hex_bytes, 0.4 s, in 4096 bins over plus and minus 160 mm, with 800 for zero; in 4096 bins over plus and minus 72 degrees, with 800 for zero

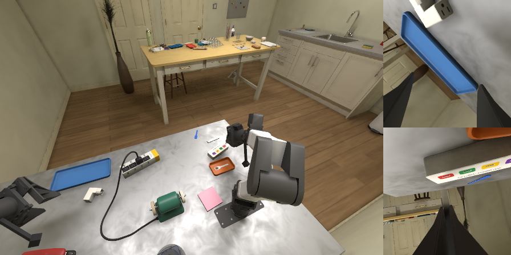R 187 580 534, -42 56 71, -86 0 -51, 8. L -489 547 216, 3 69 72, -68 54 -50, 75. Camera 652, 0 67 74, 100 0 0

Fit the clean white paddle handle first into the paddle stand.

8648368627FD806805FFF800800800800800800000
